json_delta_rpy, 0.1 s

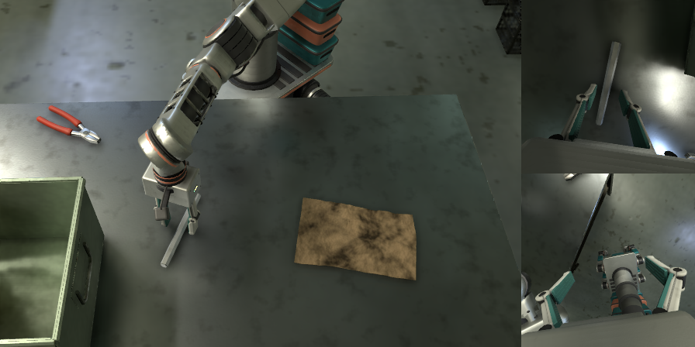R 415 57 278, 0 0 -100, 0 -100 0, 144. L 699 490 29, 0 0 -100, 48 -88 0, 51. Camera 1023 1064 1083, -42 -42 -81, -73 68 2

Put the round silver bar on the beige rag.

{"left": {"position": {"x": 0.0, "y": 0.1, "z": -0.4}}}
